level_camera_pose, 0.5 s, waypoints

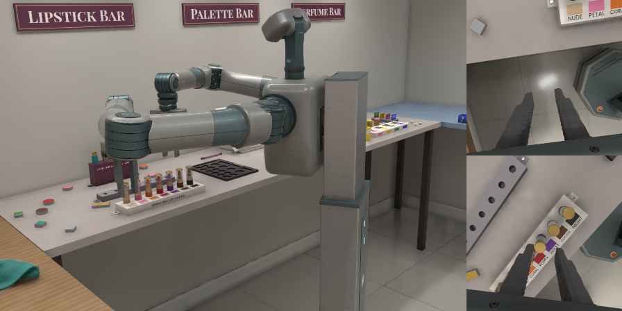R -246 455 1742, -1 100 0, 95 1 -31, 36. L -340 485 1420, 0 100 0, 74 0 67, 36. Base. Camera 622, -1 26 97, 100 3 0
R439614686499600500595501469036 L415621605500600500574500567036 B500500500

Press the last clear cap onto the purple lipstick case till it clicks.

R457606701500600500595500469036
